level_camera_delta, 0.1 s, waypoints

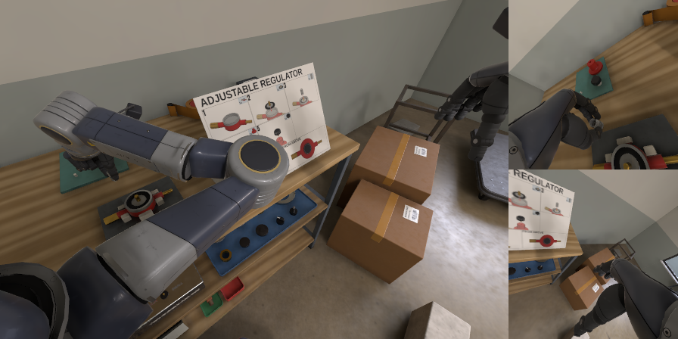R 344 203 301, 0 100 0, 21 0 98, 96, tips 15 -12 123, 21 106 124, 4 106 125, -13 107 122, -28 104 102. L -365 383 383, 0 100 1, 76 1 -65, 11, tips 16 -33 124, 24 -59 125, 7 -59 125, -10 -41 58, -22 -41 53. Base. Head 12 44. Camera 495, 0 70 72, 100 0 0

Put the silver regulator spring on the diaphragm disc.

R499500500500500500500 L541502474499503500489t500495499i500501499m500503498r501501500l501501501 B500500500 E498498
